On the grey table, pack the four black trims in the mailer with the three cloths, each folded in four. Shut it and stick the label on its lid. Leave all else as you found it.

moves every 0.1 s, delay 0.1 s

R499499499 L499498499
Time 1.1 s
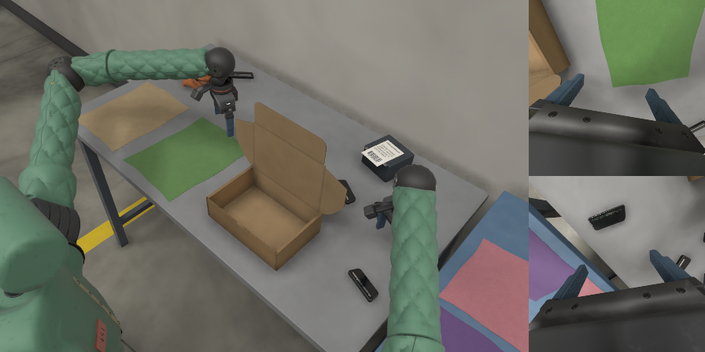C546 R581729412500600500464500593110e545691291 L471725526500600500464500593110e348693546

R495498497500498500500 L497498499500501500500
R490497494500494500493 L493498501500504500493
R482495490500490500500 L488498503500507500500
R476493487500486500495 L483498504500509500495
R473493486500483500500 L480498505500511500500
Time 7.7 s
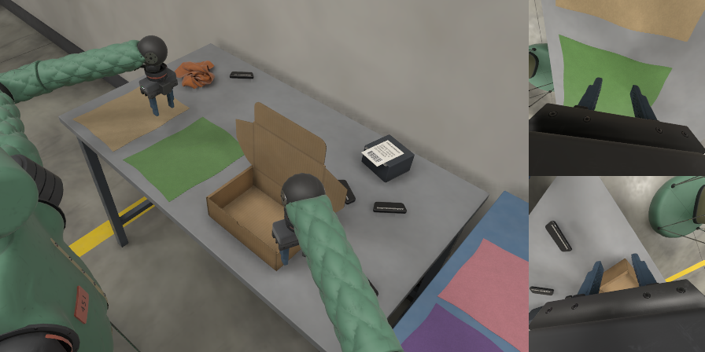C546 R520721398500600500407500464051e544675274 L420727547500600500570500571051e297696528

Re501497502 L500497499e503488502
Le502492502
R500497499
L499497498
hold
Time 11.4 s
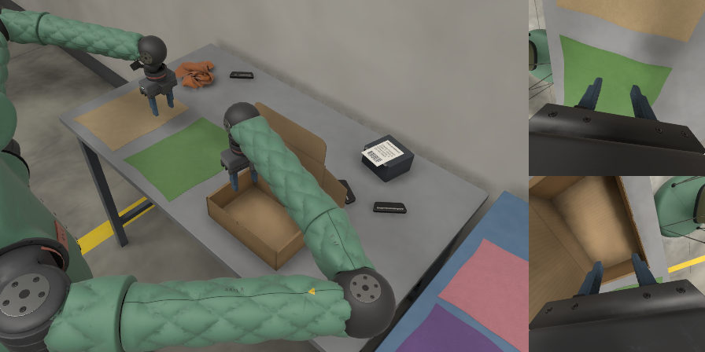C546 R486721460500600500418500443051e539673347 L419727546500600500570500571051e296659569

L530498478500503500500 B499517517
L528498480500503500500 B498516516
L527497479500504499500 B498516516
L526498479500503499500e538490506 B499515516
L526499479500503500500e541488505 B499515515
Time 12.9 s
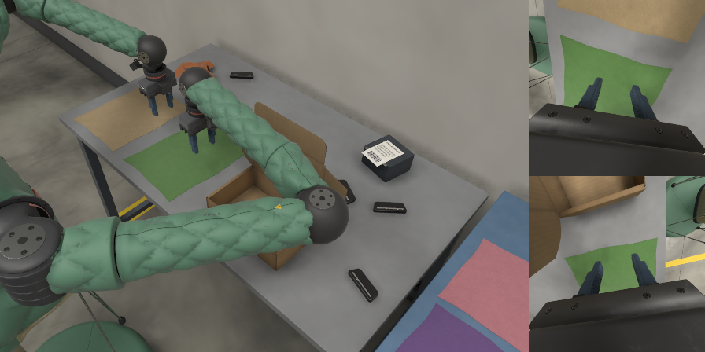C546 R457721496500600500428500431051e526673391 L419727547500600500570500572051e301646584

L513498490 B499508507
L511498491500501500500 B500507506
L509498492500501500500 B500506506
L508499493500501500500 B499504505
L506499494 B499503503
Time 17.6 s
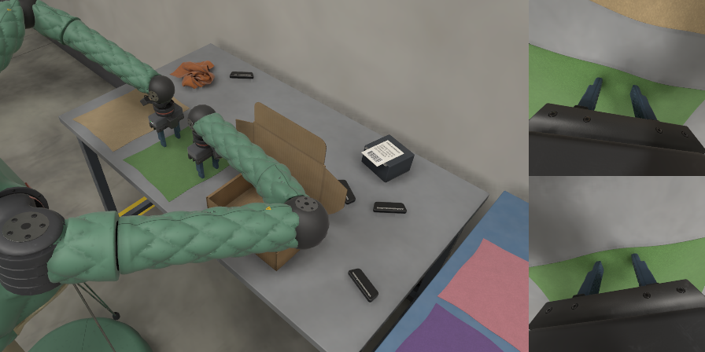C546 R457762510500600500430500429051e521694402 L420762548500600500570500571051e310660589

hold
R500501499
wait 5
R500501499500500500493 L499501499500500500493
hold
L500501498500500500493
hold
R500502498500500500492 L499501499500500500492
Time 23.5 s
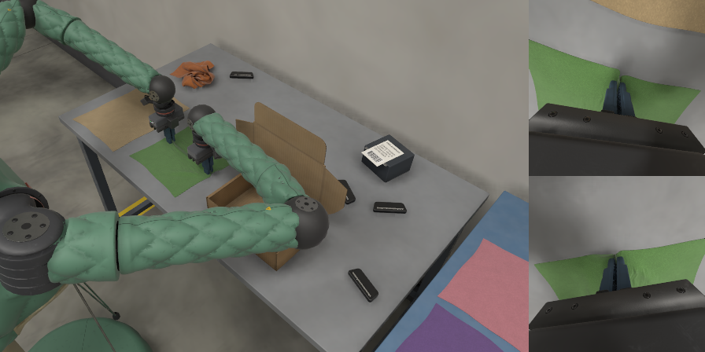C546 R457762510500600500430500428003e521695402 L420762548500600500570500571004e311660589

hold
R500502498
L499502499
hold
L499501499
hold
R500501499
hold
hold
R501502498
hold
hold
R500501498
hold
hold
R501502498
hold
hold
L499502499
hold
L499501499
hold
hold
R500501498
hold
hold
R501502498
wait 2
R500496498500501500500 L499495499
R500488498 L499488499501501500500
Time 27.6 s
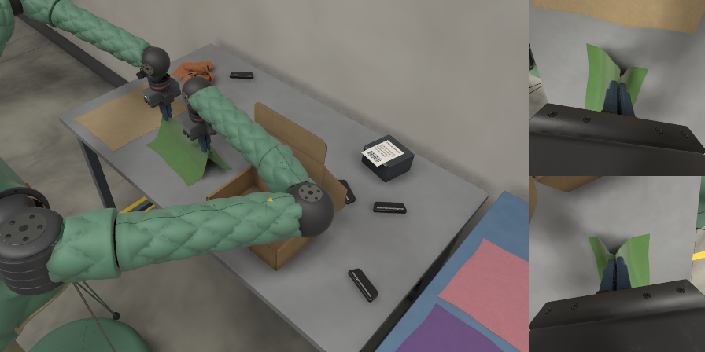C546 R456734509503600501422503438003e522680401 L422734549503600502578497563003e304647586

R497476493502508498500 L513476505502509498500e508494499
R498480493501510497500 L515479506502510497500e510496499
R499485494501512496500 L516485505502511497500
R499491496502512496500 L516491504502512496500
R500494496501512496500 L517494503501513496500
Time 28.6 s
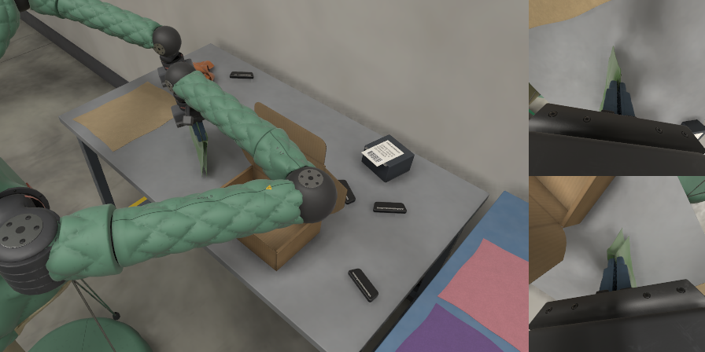C546 R456722504517599502404517477003e522671403 L441721554516599504596483524003e312646586

R500497497501513496500 L526497502501512496500e522505499
R500497497501512496500 L526497501501512496500e522506499
R500498497501510497500 L522498501501510496500
R501498497501507498500 L516498501501507497500
L508498499
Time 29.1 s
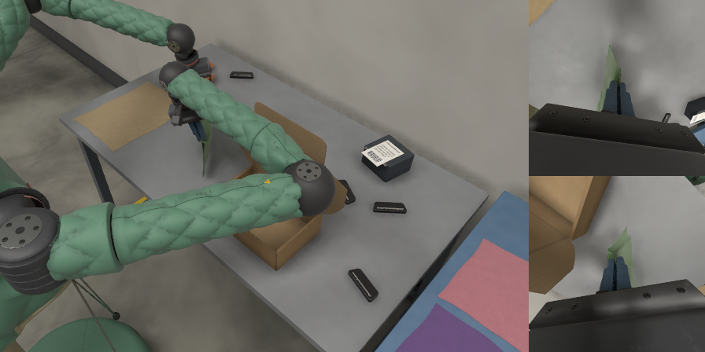C546 R456721503524597500403524498003e521670405 L454721556524597500597476503003e320647586

hold
hold
hold
R499499499500501500500
hold
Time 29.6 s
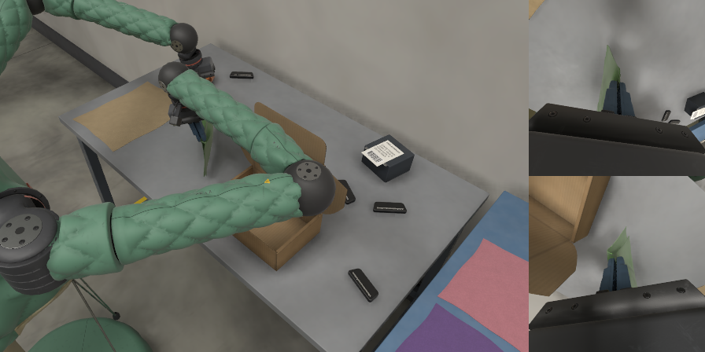C546 R456721503524597500403524499003e521670405 L455720556524597500597476501003e320647586

hold
L499500499
hold
hold
hold
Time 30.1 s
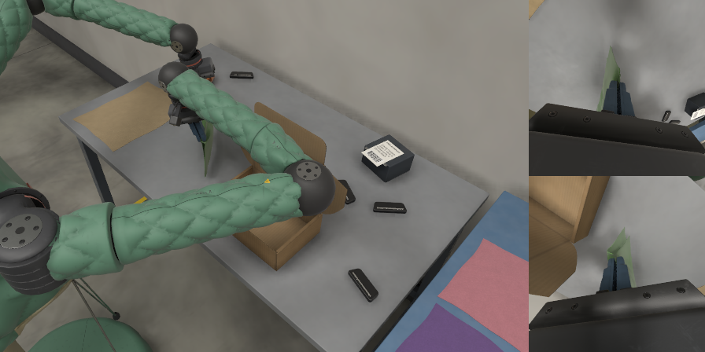C546 R456721503524597500403524500003e521670405 L455721556524597500597476501003e320647586

hold
hold
hold
hold
hold
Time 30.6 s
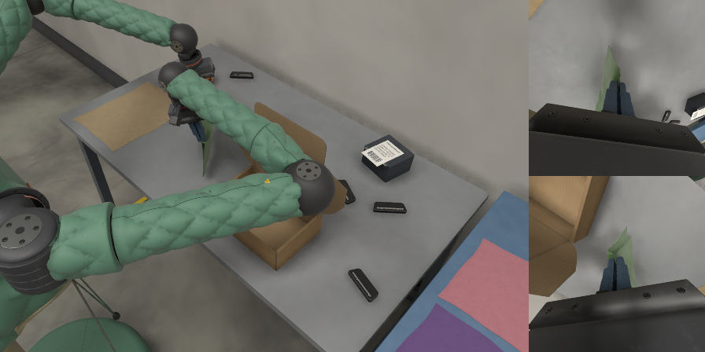C546 R456721503524597500403524500003e521670405 L455721556524597500597476501003e320647586

hold
hold
hold
hold
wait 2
R496502499500500499500 L496501499501501499500
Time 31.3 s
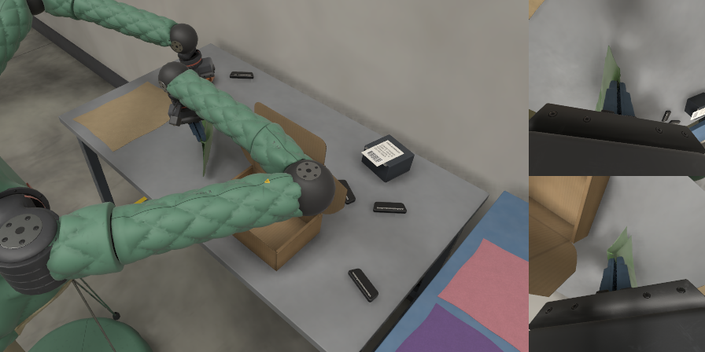C546 R456721503524597500403524500003e521670405 L455721556524597500597476501003e320647586

R493505499500500498500 L493505499501501497500
R488509499500500496500 L489509500500500496500
R485512500500500495500e495494517 L486512500500500496500
R484513500501499496500e494483516 L484513500500500496500
R484513499501499496500e493490518 L484513499500500496500
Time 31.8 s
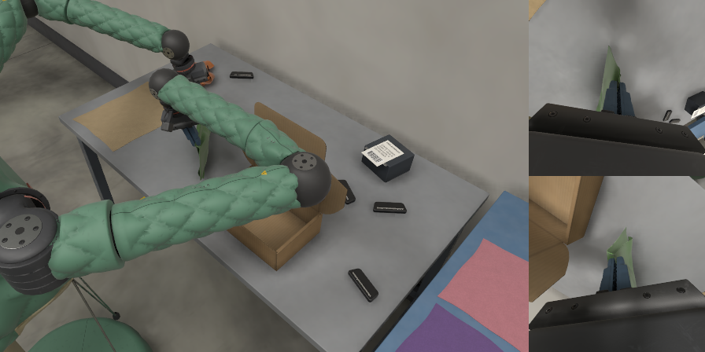C546 R450727503530595500405530499003e519666412 L449727556530595501595470500003e312652587

R484513498500500496500 L485513498500500496500
R485514498500500496500 L486513499500500495500
R486514498500500496500 L486513499500500495500
R485513499500500496500e490496522 L485513499500500496500
R484513499500500495500e489485524 L485514498500500496500
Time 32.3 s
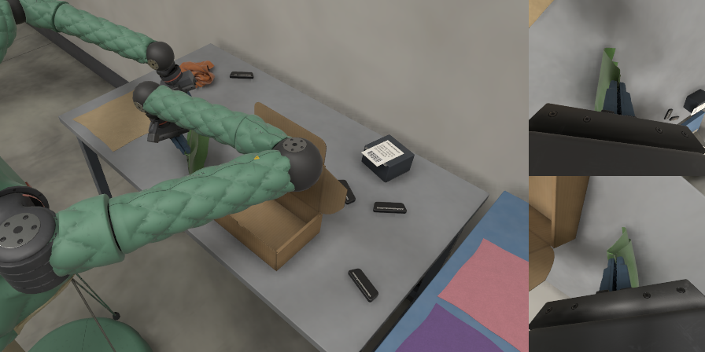C546 R442734503537593500407537499003e516667420 L442734556538593501593462500003e303656588

R484513498500500495500e488490524 L485514499500500496500
R485513498500500496500e491502520 L485513499500500496500
R485514498500500496500e489507522 L485514498500500495500
R485513499500500496500e487496524 L485512498500500495500
R485513499500500496500e485488525 L485513499500500496500
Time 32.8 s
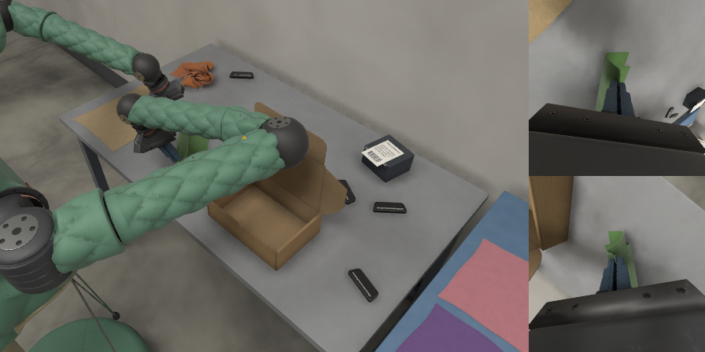C546 R433743503545589500411545499003e510663433 L433743556545589500589455501003e291663588

R485512498500500496500e485493524 L485512499500500496500
R484513498500500496500e485502524 L484512499501500496500
R484513498500500495500e483497526 L484513498501500495500
R484512499501500495500e478488529 L484512499500500495500
R484511499500500495500e478493528 L483511499500500495500
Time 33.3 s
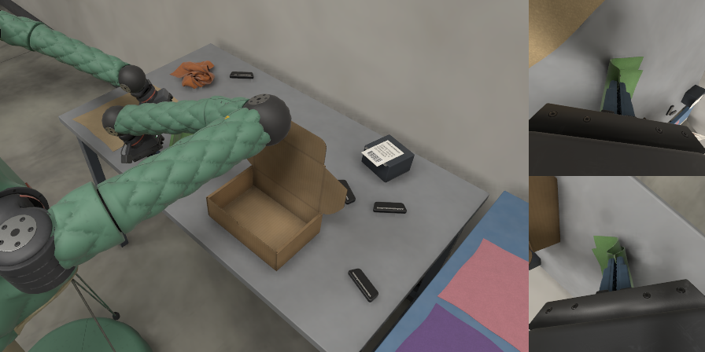C546 R424751503554584501416554499003e498656450 L424751556554584501584446500003e276671587

R484511498500500495500e481504525 L484512498500500495500
R483512498500500496500e481509524 L484512498500500495500
R484511498500500496500e479501524 L485510498500501495500
R487508498500500496500e477492523 L487508499500500496500
R490505499500501497500e481492518 L490505499
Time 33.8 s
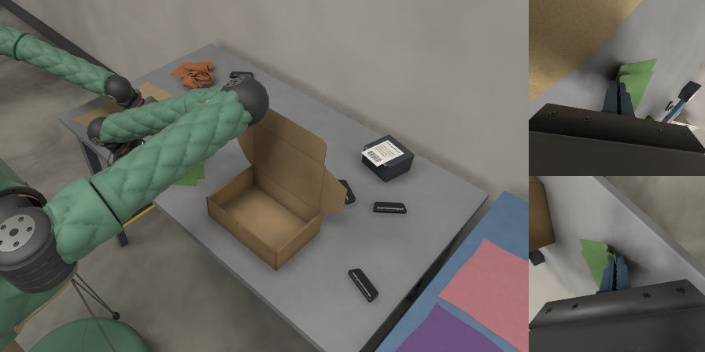C546 R415758503561579501421561499003e486655464 L415758556561579500579439500003e264677584

R495502499e490497509 L495502498501500499500
R499501498500500500500
L501498499500500500500
L501498499
hold
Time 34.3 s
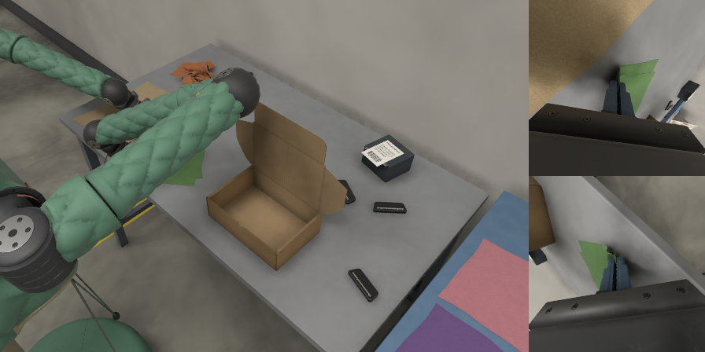C546 R414759503562579501421562499003e483654466 L414758556562579501579438500003e263677583

R499498499500500500521 L499498499500500500521
hold
hold
hold
hold
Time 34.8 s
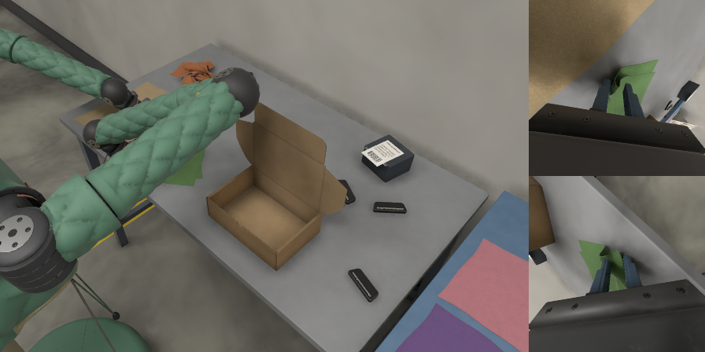C546 R414758503562579500421562499024e483654466 L414758556562579500579438500024e263677583

L500499498
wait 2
R495496498500500501500 L495496498500500501500
R489492498500500502500 L489492498500500503500
R484487498501500505500 L484486498500500505500
R483482498501500507504 L484482498500499507504
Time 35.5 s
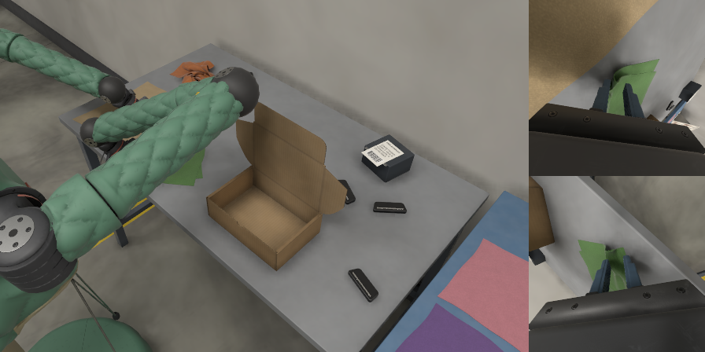C546 R410756503559581501419559499024e483653466 L409756556559581500581441500024e259675582

R491479498500499511500 L490479498500499511500e508483502
R499478498499498514507 L498478498500498514506e520479507
R506477498500498515500 L502477498500498515500e529479507
R507478499500498515504 L502478498499498516504
R506479499499496515500 L500478498499496515500
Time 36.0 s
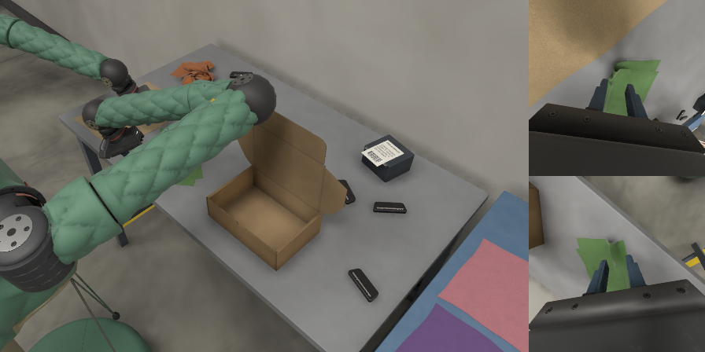C546 R409745502540592502408540497035e493651455 L407746556540592501592460503036e265667584

R507479499499495514505 L500478499499495514504
R510482499499492511500 L500481498499492512500
R515482501498489509504 L503481497499489510504
R518483502498489508500 L504483495498488508500
R521486503498489507503 L504485495498489507504
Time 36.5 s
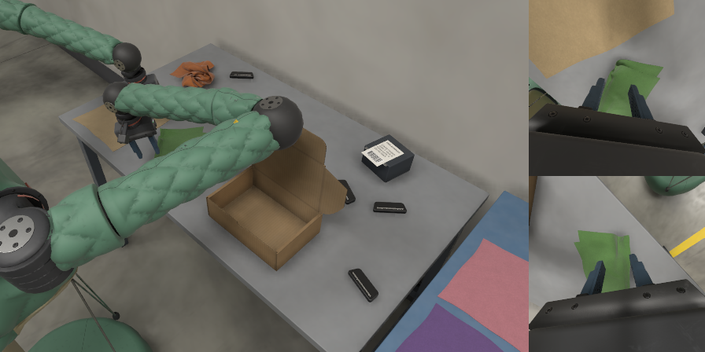C546 R416734503516599503403516480044e508652433 L408734555516599502596484521044e280656586

R523487503498489507500e515504471 L505487495498490507500e524488502
R524488503498490507504 L505488495498490507503
R525489503499491506500 L505488494499490507500
R524490503499491506500 L505490494499491506500
R520492503499493505500 L504492495499493504500
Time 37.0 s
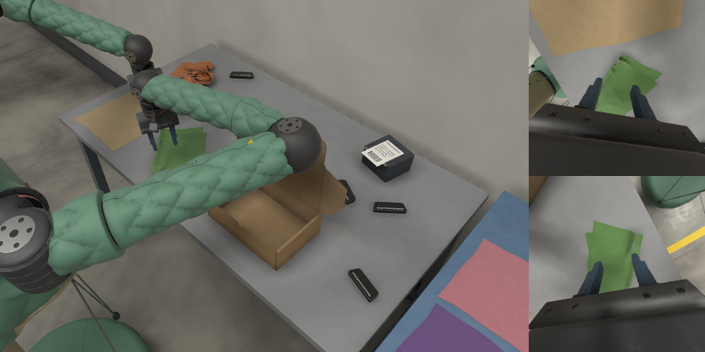C546 R429728506503600501408503461051e516654417 L411729553503600501592497539051e290650586

R514495502499496503500 L503495496499495503500
R506497500500498501500 L501497497
R502498499
hold
hold
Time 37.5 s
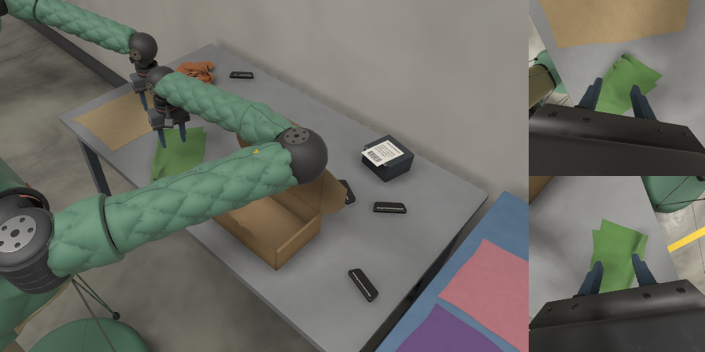C546 R433727507500600500410500457051e517656414 L412728552500600500590500543051e292649587

hold
hold
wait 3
R504499498500500500497 L508499499
R509501497 L517501500500500500491
R514504497 L526504500
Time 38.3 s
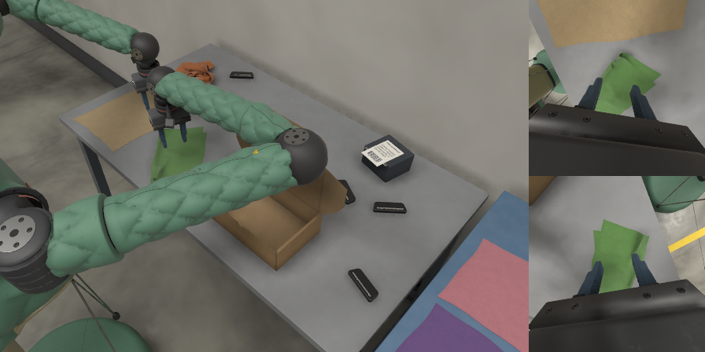C546 R435728506500600500410500457048e518656412 L415728552501600500590500543051e296649587

R518506496500500500486 L533506501500500500484e538502501
R520508496 L535508502e540502500
R519510496500500500491 L534510502501500500491e539506500
R517513496 L531513502e538509499
R516515497500500500490 L530515502500500500489e538510498
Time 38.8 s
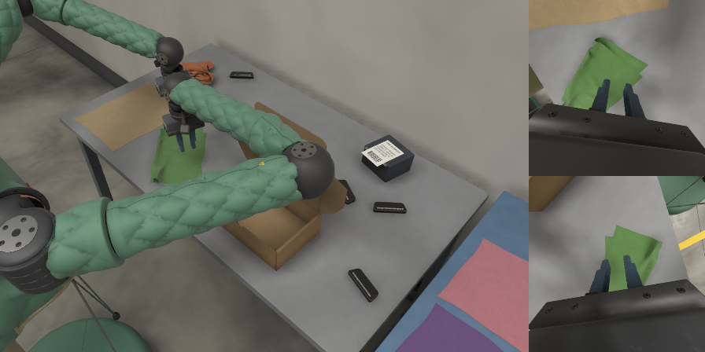C546 R445734505500600500410500457025e520660406 L433734554500600500590500543026e315650587

R516519497 L530518502
R515522497501500500485e503513493 L527522501500500499486
R512527497 L521526501
R508530497500500499500 L515530500
R503533498 L507532499e518518499
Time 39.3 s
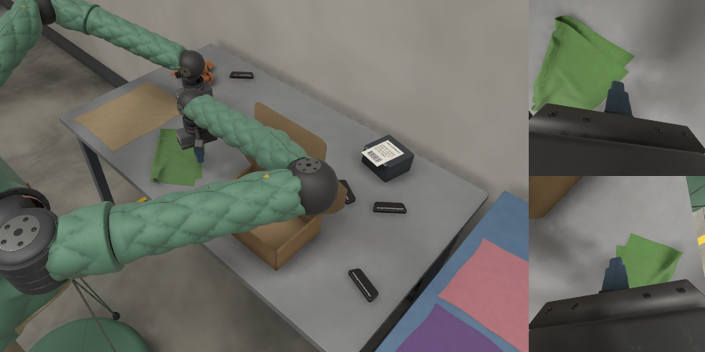C546 R453748504500600500410500457000e522667402 L447748555500600500590500543000e329658586

R500532499 L501531500
R499526500 L499524500
R499519499 L499518499
R499508499 L500507499
hold
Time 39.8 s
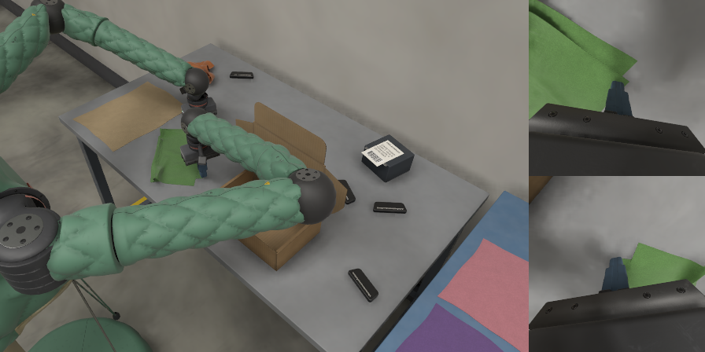C546 R453761504500600500410500457000e522674403 L447760555500600500590500543000e331663586

L499498499
R500499499
hold
hold
hold
R499498499 L499499500
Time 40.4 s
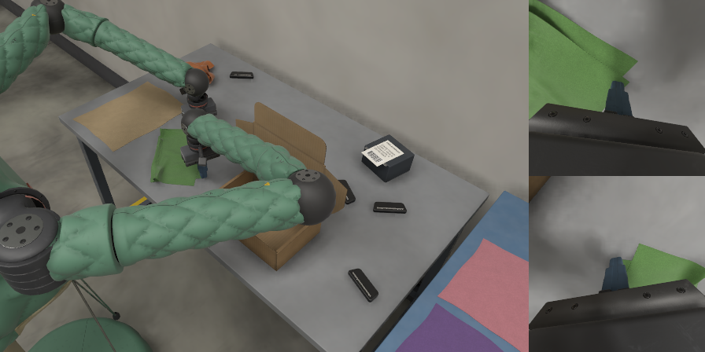C546 R453761504500600500410500457000e522675403 L447760555500600500590500543000e331663586

hold
hold
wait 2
R500501499
R500502499
R499502499
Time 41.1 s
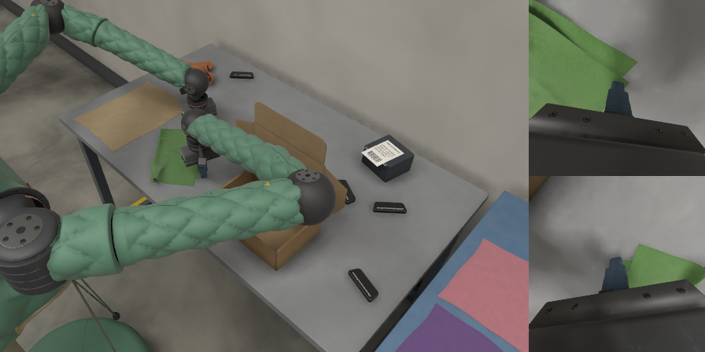C546 R453762504500600500410500457000e522675403 L447761556500600500590500543000e331663586

R499502500
R499502500
R499502499
hold
hold
hold
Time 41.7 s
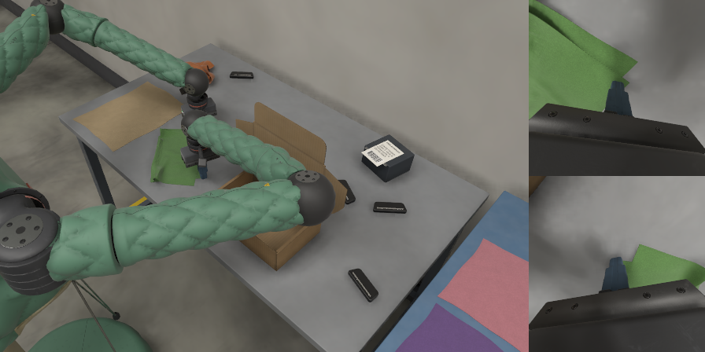C546 R453762504500600500410500457000e522675403 L447761555500600500590500543000e331664586

hold
hold
R500501499
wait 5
R499502499 L499500499
hold
L500500499
L500500499
hold
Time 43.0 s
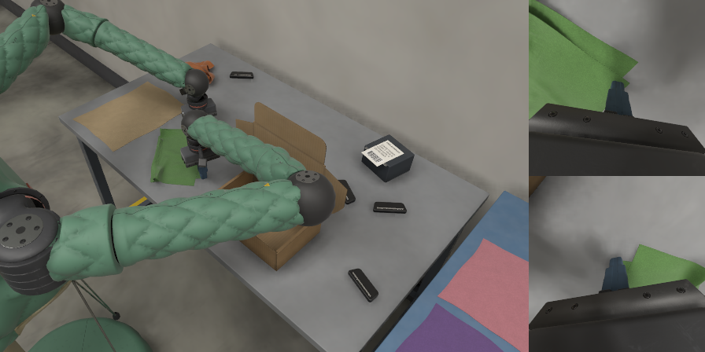C546 R453762504500600500410501457000e522675403 L447761555500600500590500543000e331664586

L499500499
hold
R499501499 L500500499
L500500500
hold
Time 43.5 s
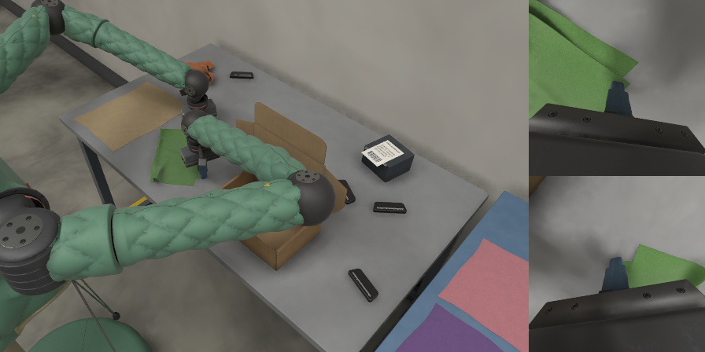C546 R453762504500600500410501457000e522675403 L447762555500600500590500543000e332664586

R500502499 L499500499
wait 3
L499500500
L499500501
L498500503
L497500505
L497500506
